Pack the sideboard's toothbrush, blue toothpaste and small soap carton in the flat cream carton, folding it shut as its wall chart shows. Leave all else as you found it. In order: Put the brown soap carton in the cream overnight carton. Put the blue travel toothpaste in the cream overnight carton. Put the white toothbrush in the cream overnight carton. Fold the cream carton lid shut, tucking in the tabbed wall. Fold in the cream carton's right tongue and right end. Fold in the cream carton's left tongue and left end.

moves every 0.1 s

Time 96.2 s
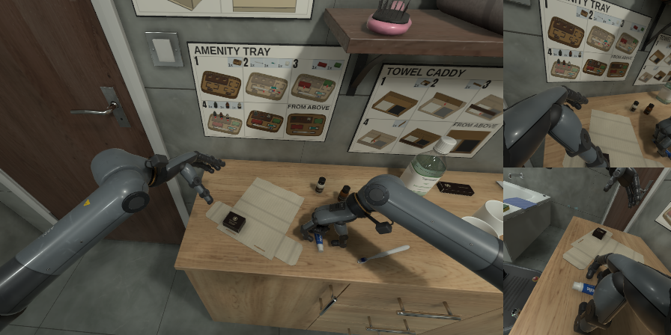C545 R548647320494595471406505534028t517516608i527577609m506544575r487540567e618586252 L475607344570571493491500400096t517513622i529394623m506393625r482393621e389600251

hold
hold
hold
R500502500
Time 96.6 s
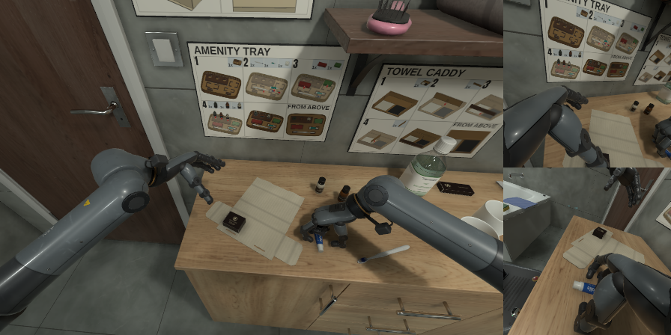C545 R548647320494595471406505534028t517516608i527577609m506544575r487540567e617586252 L475607344570571493491500400096t517513622i529394623m506393625r482393621e389600251

R500504500
hold
hold
hold
R500502500
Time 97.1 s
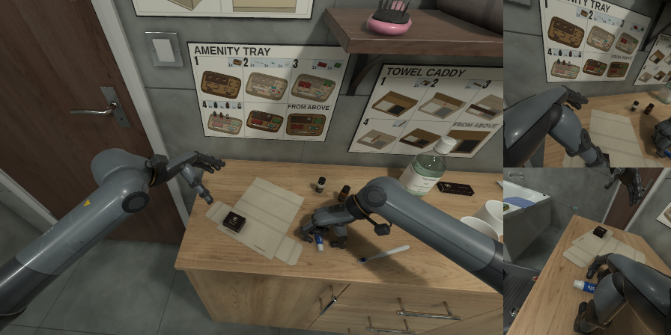C545 R548648320494595471406505534028t517516608i527577609m506544575r487540567e617587252 L475607344570571493491500400096t517513622i529394623m506393625r482393621e389600251

R500503500
R500503500
hold
hold
Rt500505500i500496501
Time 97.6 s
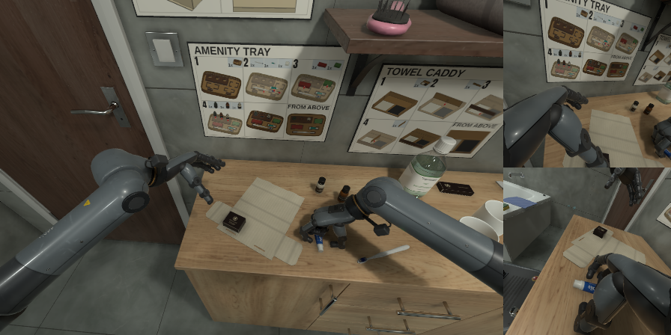C545 R548649320494596471406504534028t517516608i527576608m506544575r487540567e617587252 L475607344570571493491500400096t517513622i529394623m506393625r482393621e389600251

R501501499
Ri500496501
Rt500503500i500495500
Ri500495500
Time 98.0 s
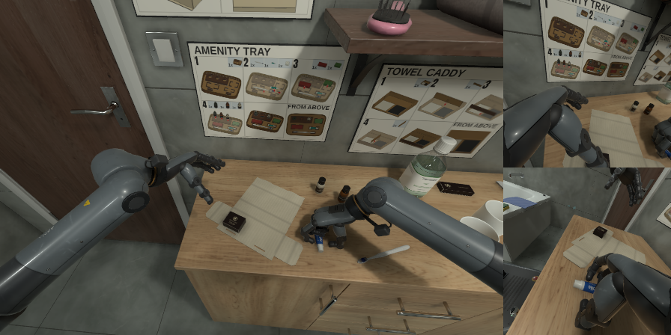C545 R548649320494596471406504534020t518521608i526571609m506544575r487540567e617587252 L475607344570571493491500400096t517513622i529394623m506393625r482393621e389600251

Rt500502500i500495500
R500501500t500502500i500495500
Rt500503500i500496500
Rt500503500i500496500
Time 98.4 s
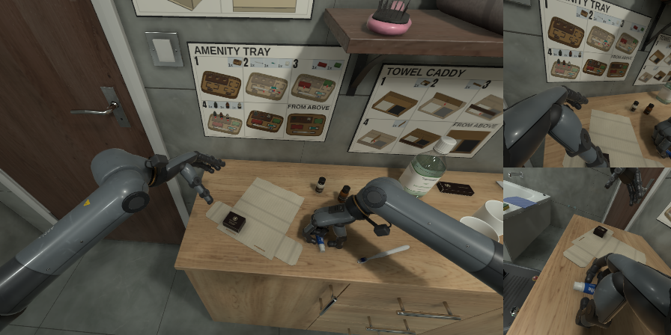C545 R548649320494595471406505534014t518524607i526565608m506544575r487540567e617587252 L475607344570571493491500400096t517513622i529394623m506393625r482393621e389600251

Rt499503500i499496500
Rt499503500i499496500
Rt499504500i499496500
Ri500496500
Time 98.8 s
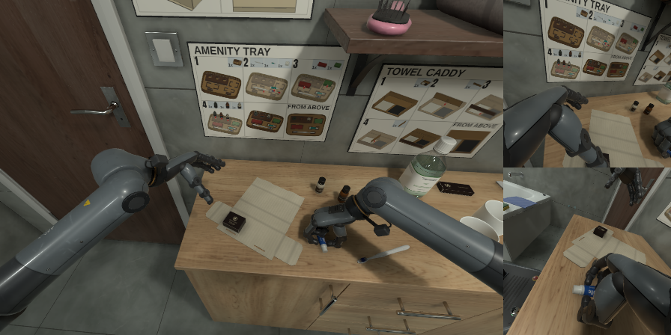C545 R548649320494595471406505534008t517528607i525561609m506544575r487540567e617587252 L475607344570571493491500400096t517513622i529394623m506393625r482393621e389600251

Rt500504501i500496501
R500495500t500499500i500499500
R500483500t501503499i500497498m500500498r500500499
R498474500500502500500t501506497i500495496m500500497r500500497
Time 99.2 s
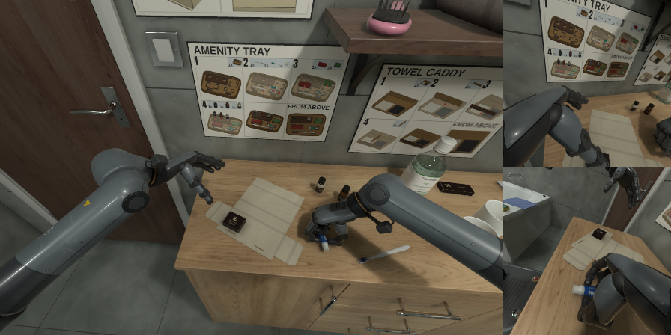C545 R548644320494596471406505535007t517528607i525559608m506544574r487540566e618586252 L475607344570571493491500400096t517513622i529394623m506393625r482393621e389600251

R494474500500505500500t501503499i500498498
R491480500500509501500t500503499i500497499m500500497r500500497
R489486501500515501500m500500497r500500497
R489492501500518500500m500500497r500500497
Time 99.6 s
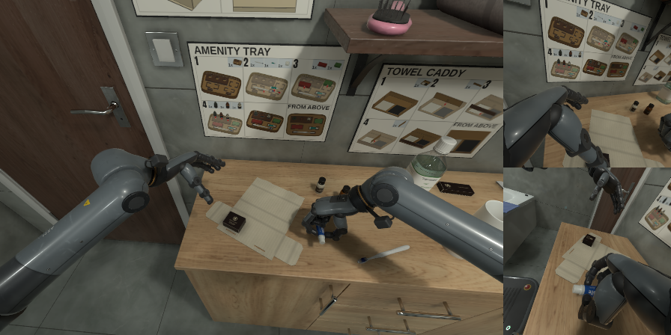C545 R544637320489595472414504550006t517530607i525559609m506544570r487540562e620583250 L475607344570571493491500400096t517513622i529394623m506393625r482393621e389600251

R487495501500519500500i500496498m500500497r500500497
R486495501501519500500t501504499i500495498m500500497r500500497
R485496501501519500500i500494498m500500497
R485497502500520500500t501506498i500494497m500500497r500501498
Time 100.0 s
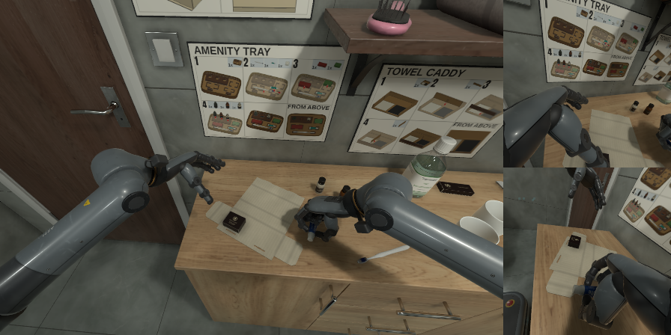C545 R537635321482596477431504572005t517529607i525559609m506544566r487540559e621583246 L475607344570571493491500400096t517513622i529394623m506393625r482393621e389600251

R485498504500520500500i499494497m500500497
R486499504500519500500t501507497m500501498r500501499
R485500504500519500500t501508497i499492497r500501499
R485501505500520500500r500501499
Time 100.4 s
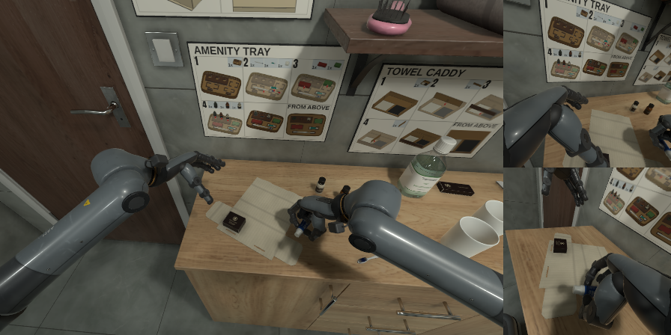C545 R531634323476595482455505589005t516530607i525558609m506545564r487542557e618590245 L475607344570571493491500400096t517513622i529394623m506393625r482393621e389599251

R485500505501520500500r500501499
R485500505501520500500
R485500504501519500500
R484500504500519500500
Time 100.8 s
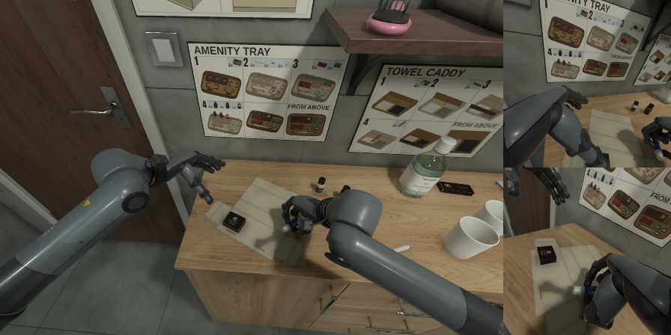C545 R524634325472595491482504598005t516530607i525558609m506545564r486543556e611600245 L475607344570571493491500400096t517513622i529394623m506393625r482393621e389600251

R484501504500519500500
R484501503500519500500
R484501502500519499500
R484501501501520499500
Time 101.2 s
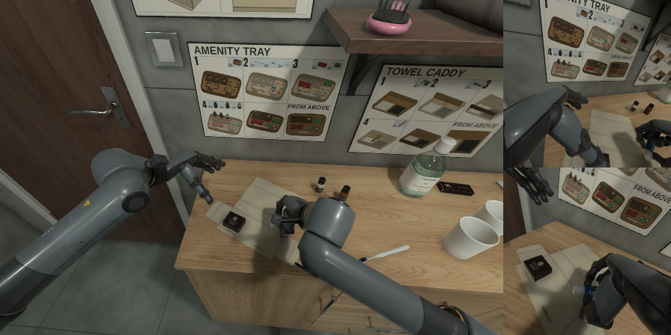C545 R517634327470596499511505599005t516530607i525558609m506545564r486543556e600609248 L475607344570571493491500400096t517513622i529394623m506393625r482393621e389600251

R484502499501520500500
R484503497500519500500
R485505496500519499500e473513507
R485505494500519499500e473512506
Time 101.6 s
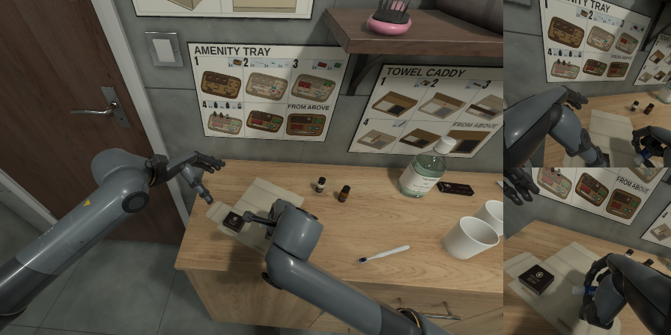C545 R511636326472596508539504592005t516530607i525558609m506545564r486543556e588616250 L475607344570571493491500400096t517513622i529394623m506393625r482393621e389600251

R485506492500519500500e472512503
R485506491500519500500
R486507491500519500500
R489505493500515500500t503507498i500493497
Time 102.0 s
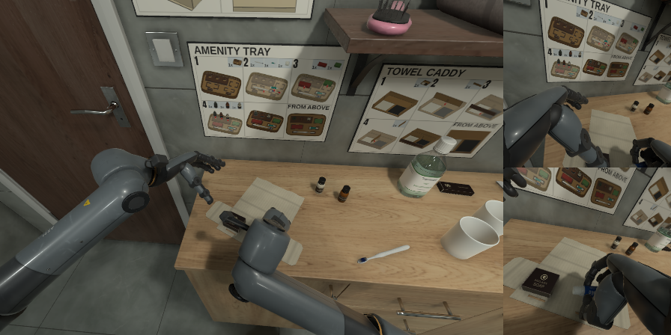C545 R505638323474595515563505577005t516530607i525558609m506545564r486543556e575621251 L476607344570571493491500400096t517513622i529394623m506393625r482393621e389600251

R494503497t503504499i500496498
R499501499500502499500
R501500500m500500501r500500501
hold
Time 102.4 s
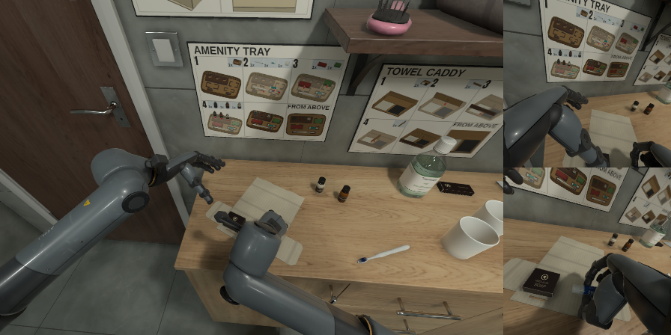C545 R504639322476596517566504575006t518529608i525558609m506545564r486543557e572622251 L475607344570571493491500400096t517513622i529394623m506393625r482393621e389600251

R500504500m500499502r500499502
R501511500
R502516499
R501515499
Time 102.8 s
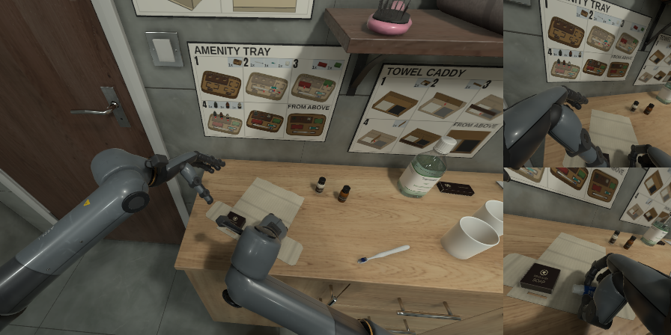C545 R504643322476596516566504575006t518529608i525558609m506544566r487542559e573622250 L475607344570571493491500400096t517513622i529394623m506393625r482393621e389600251

R501512500
R500511500
R500509500
hold
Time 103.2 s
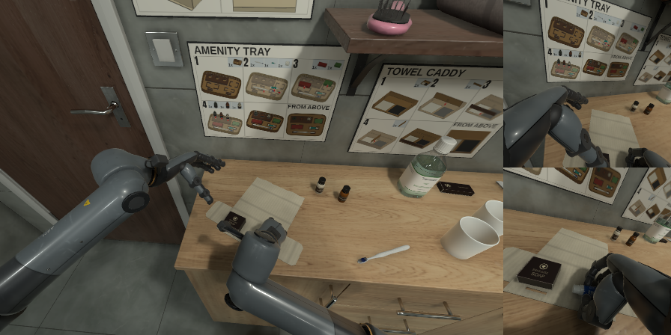C545 R504647322476596517566504575005t518529608i525558609m506544566r487542559e573623248 L475607344570571493491500400096t517513622i529394623m506393625r482393621e389600251

hold
Rt500504499i500496498
Rt500501499i500499499
Rt500499500i500501500
Ri500501500
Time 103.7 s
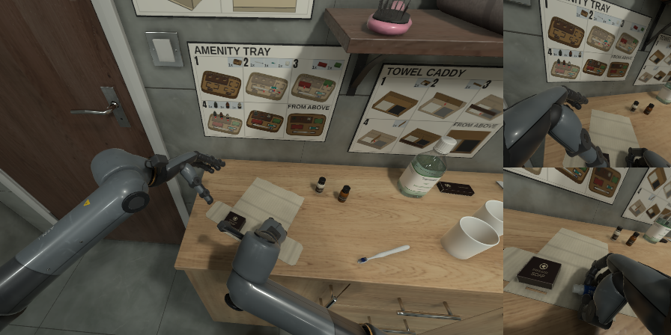C545 R505647322476596517566504575007t518529607i525560610m506544566r487542559e573623248 L475607344570571493491500400096t517513622i529394623m506393625r482393621e389600251

Rt500498500i500501500
Rt500497500i500502500
Rt500494500i501506499m500500501r500500501
Rt500492501i501512499m500500505r500499504
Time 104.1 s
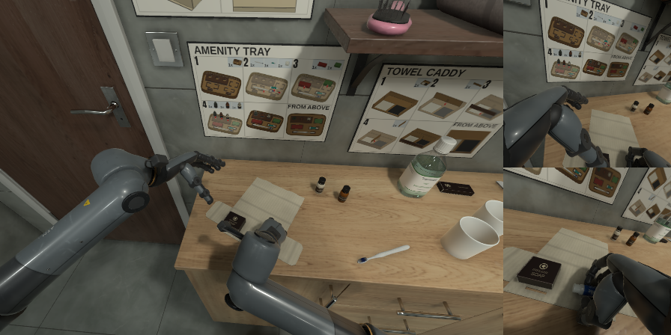C545 R504647322476596517566504575014t518524607i526564609m506544566r487542559e574623248 L475607344570571493491500400096t517513622i529394623m506393625r482393621e389600251

Rt500494500i501509500m500500506r500499505
Ri500504500m500500506r500499505
Rt499499500m500500504r500499504
Rt500501500m500500503r500500503
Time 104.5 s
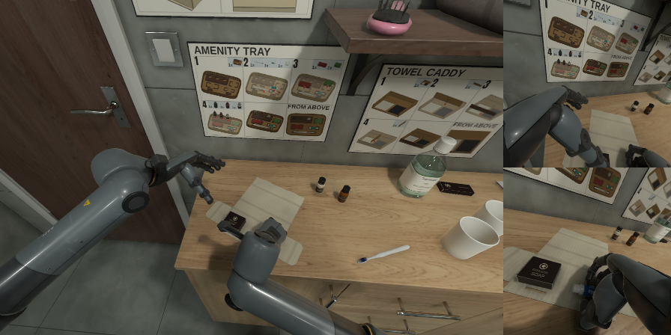C545 R504647322476596517566504575021t517520608i526571609m506544573r487540565e573623248 L475607344570571493491500400096t517513622i529394623m506393625r482393621e389600251

Rt500504499i500497499m500500501r500500501
Rt500507499i499494498m500500497r500500497
Rt500508499i499493498r500500497
R500498500t500497501i501504501m500500502r500500502e502499503
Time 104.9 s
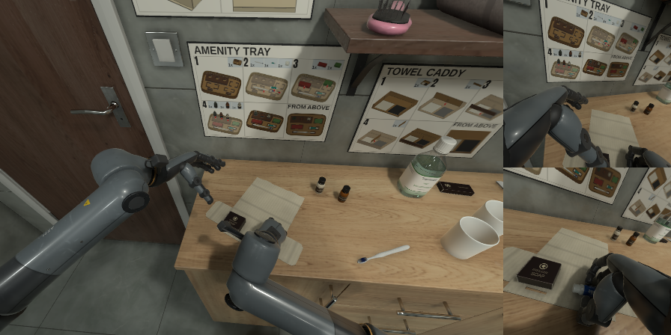C545 R504647322476596516566504575011t518527607i526565607m506544571r487540563e573623248 L475607344570571493491500400096t517513622i529394623m506393625r482393621e389600251

R500487500r500500503e501498506
R501475501m500500503e498498508
R510468505500497501500e504497508
R521469512500494501500e515494507
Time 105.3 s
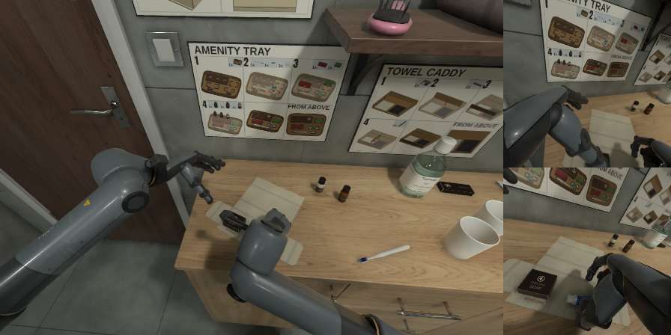C545 R508637324474595516564504577021t518520608i526572609m506544575r487540566e575622251 L476607344570571493491500400096t517513622i529394623m506393625r482393621e389599251

R533474519500491501500e526490504
R541479523500489501500e533487499
R547483521500488501500e537485493
R549487518500488501500e538484487
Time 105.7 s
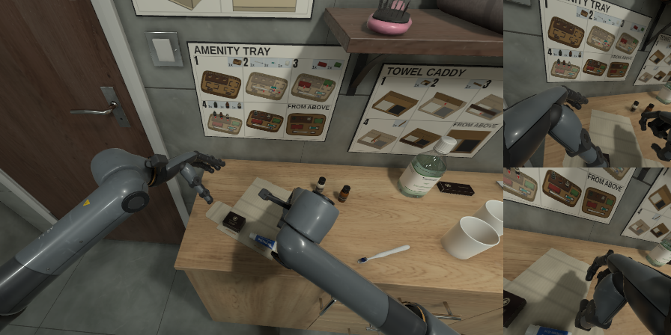C545 R525628333471595511550505586021t518520608i526572609m506544575r487540566e588617250 L475607344570571493491500400096t517513622i529394623m506393625r482393621e389599251

R552491514500488500500e538483481
R553495509500488500500e537481476
R554498503501488501500e536479470
R553499498501488501500e533478465
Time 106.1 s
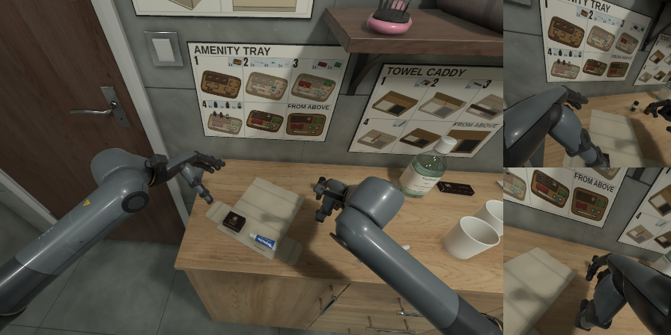C545 R548627336469595506534505594021t518520608i526572609m506544575r487540566e603608241 L475607344570571493491500400096t517513622i529394623m506393625r482393621e389599251

R553499491500489501500
R551499485500489501500
R550501479500488501500
R547502476500488501500
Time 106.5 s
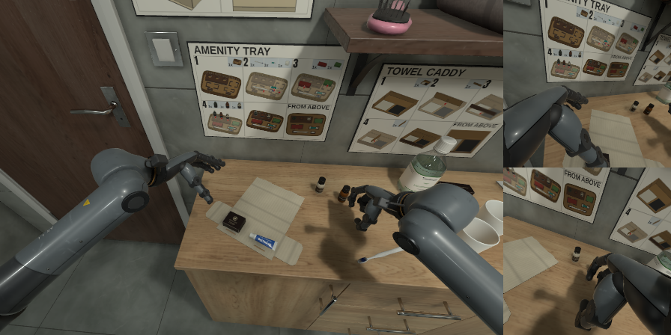C545 R570627329467594500517506598021t518520608i526572609m506544575r487540566e615597223 L475607344570571493491500400096t517513622i529394623m506393625r482393621e389599251

R546506475500488501500
R546510476500488500500
R544513477500488500500
R540515478500489501500
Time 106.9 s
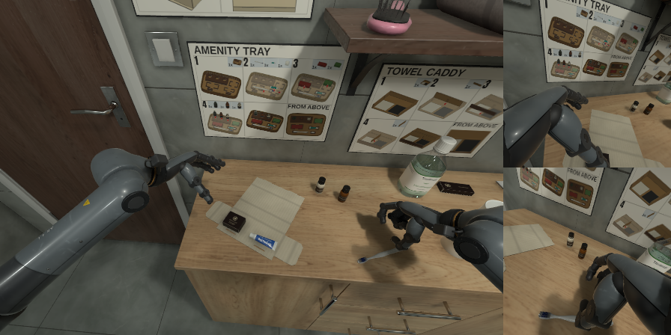C545 R589631318466594495499505600021t518520608i526572609m506544575r487540566e618587208 L475607344570571493491500400096t517513622i529394623m506393625r482393621e389599251

R533513482500491501500
R524510487500493500500
R513505493500496500500
R505502498499498500500
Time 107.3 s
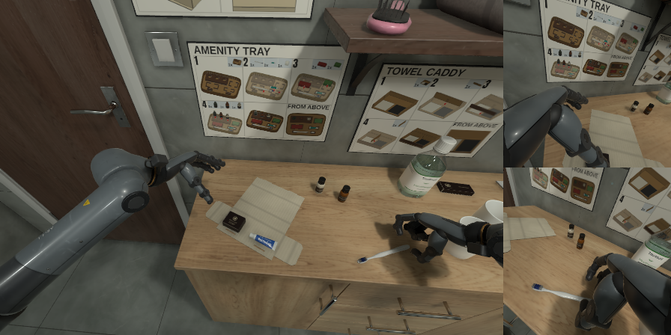C545 R597635313466594493491504600021t518520608i526572609m506544575r487540566e618584203 L475607344570571493491500400096t517513622i529394623m506393625r482393621e389599251

hold
hold
hold
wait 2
R499501500
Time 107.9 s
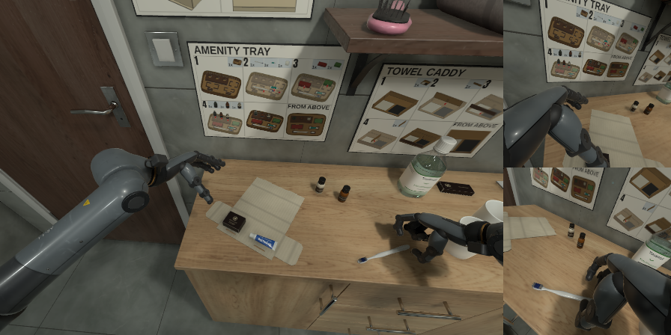C545 R598635313466594492491505599021t518520608i526572609m506544575r487540566e618584204 L475607344570571493491500400096t517513622i529394623m506393625r482393621e389599251

hold
hold
hold
R493508499
R486516498
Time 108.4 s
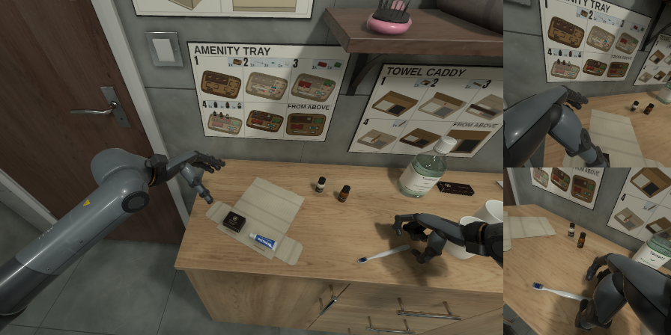C545 R596637313466594492490505599021t518520608i526572609m506544575r487540566e618585204 L475607344570571493491500400096t517513622i529394623m506393625r482393621e389599251

R485518498
R488517498
R492515499
R496513500
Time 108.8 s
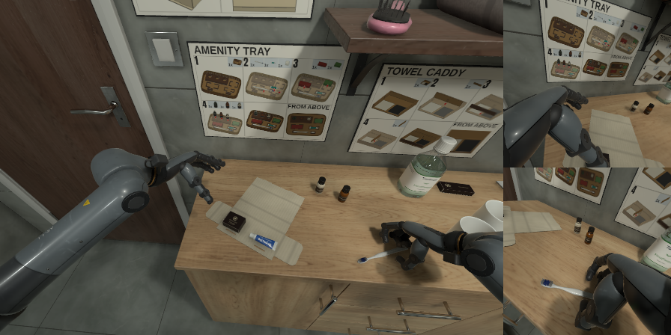C545 R591644313466594492490505599021t518520608i526572609m506544575r487540566e616588204 L475607344570571493491500400096t517513622i529394623m506393625r482393621e389599251

R499512500
R500511500
R500507499
hold
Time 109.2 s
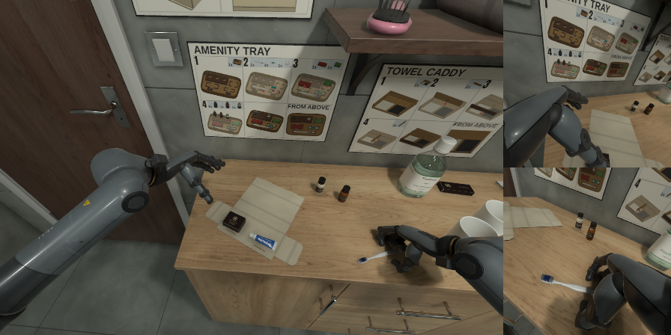C545 R591648313466594492490505599021t518520608i526572609m506544575r487540566e615589204 L475607344570571493491500400096t517513622i529394623m506393625r482393621e389599251

hold
R500500500
hold
R500502500
R500504500
hold
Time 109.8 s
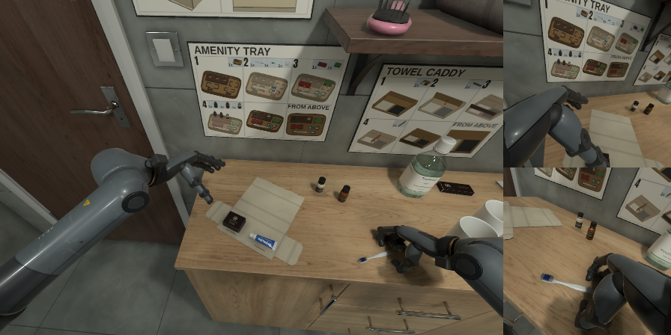C545 R591649313466594492490505599021t518520607i526572608m506544575r487540566e616589204 L476607344570571493491500400096t517513622i529394623m506393625r482393621e389600251

Rt499500500
hold
Ri500501501
Rt499503501i500498501
R501502500t500505501i500496501
R501501500
Ri500495500
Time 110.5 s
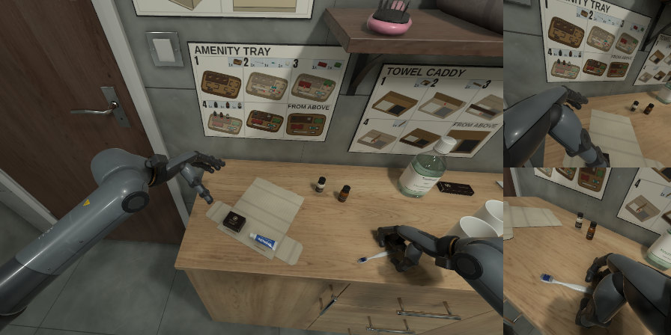C545 R591649313466594492491505599016t518524608i526568609m506544575r487540566e616589204 L476607344570571493491500400096t517513622i529394623m506393625r482393621e389599251

R500501499t499502500i499495500
Rt499502500i499495500
Rt499502500i499495500
Rt500503500i500495500
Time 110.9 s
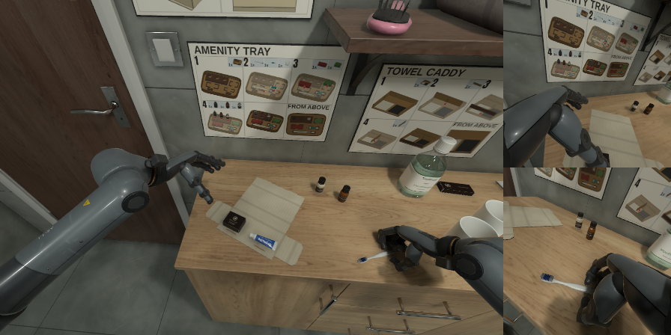C545 R591649313466594492491505599010t518526608i525562609m506544575r487540566e615589204 L476607344570571493491500400096t517513622i529394623m506393625r482393621e389599251

Rt500504500i500495500
Rt500504500i500495500
Rt499504500i499495500
Ri499495500
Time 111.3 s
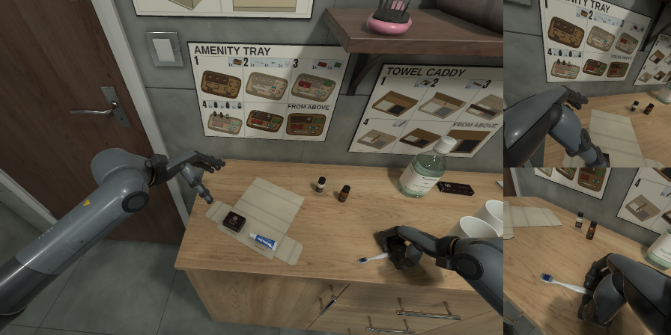C545 R591649312466594492491505599003t518530607i525556609m506544575r487540566e615589204 L475607344570571493491500400096t517513622i529394623m506393625r482393621e389599251

Rt499503501i499495500
Rt500499500i500499499
Rt501503499i500497497m500500498r500500498
R500496500m500500497r500500497
